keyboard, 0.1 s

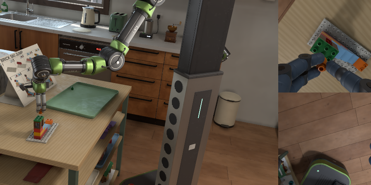R 608 714 2169, 3 100 7, 92 0 -39, 126, tips 0 -75 146, 12 74 147, -12 74 147. L -388 657 1284, 3 100 -3, -44 4 90, 4, tips 0 10 145, 12 -9 146, -12 -13 146. Base. Camera 814, 4 38 93, 99 -12 0

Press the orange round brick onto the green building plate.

R> d1 L> x4 middle 0 1 -1
